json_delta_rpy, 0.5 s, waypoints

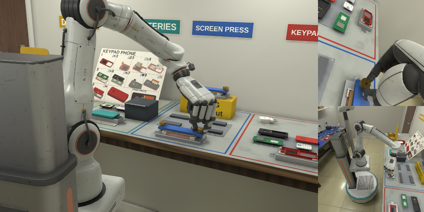R 406 -321 58, -1 0 -100, -47 -88 1, 6, tips 19 48 176, 22 87 178, 9 63 89, -15 61 80, -31 59 73. Base. Camera -683 -430 463, 93 23 -29, 25 -97 2

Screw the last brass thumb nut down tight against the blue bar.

{"arm": {"position": {"x": 6.5, "y": -2.5, "z": 1.9}, "rotation": {"roll": 0.3, "pitch": -0.3, "yaw": 0.5}, "grip": 0.09, "thumb": {"thumb_x": 0.7, "thumb_y": -6.7, "thumb_z": 0.3}, "index": {"index_x": -0.4, "index_y": 5.8, "index_z": -0.3}, "middle": {"middle_x": -0.1, "middle_y": 0.1, "middle_z": 1.6}, "ring": {"ring_x": 0.3, "ring_y": -0.3, "ring_z": 0.9}, "little": {"little_x": 0.3, "little_y": -0.5, "little_z": 1.0}}, "base": {"forward": 0.2, "left": -0.2, "turn_left": 0.0}}
